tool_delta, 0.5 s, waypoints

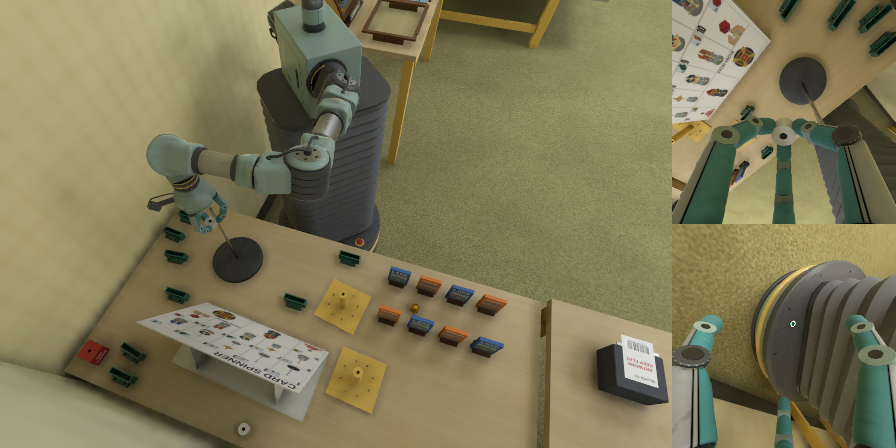R -111 1415 1346, 30 87 -39, -5 -39 -92, 142, tips 0 -82 147, 71 41 147, -71 41 147. L -333 757 490, 4 100 -4, -80 6 59, 22, tips 0 19 146, 17 -9 146, -16 -9 146. Base. Camera 1820, -1 85 53, 100 1 0

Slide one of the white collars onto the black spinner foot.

R499504499501500500500m500500500 L510499506500499500485t500493497i490506495m509504496 B492488517
